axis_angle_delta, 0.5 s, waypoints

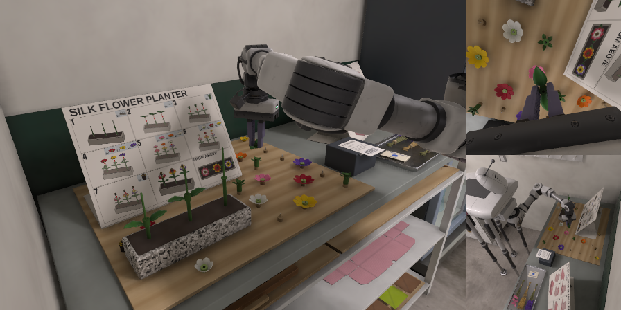R 676 172 139, 1 0 -100, 86 50 1, 14. Base. Camera 73 671 443, 75 -52 -40, -58 -81 -4

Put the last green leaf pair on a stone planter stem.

position: -8.8 14.7 8.4; rotation: 0.01 0.01 -1.00 27.0; gripper: 1.1
base: 0.0 0.0 0.0
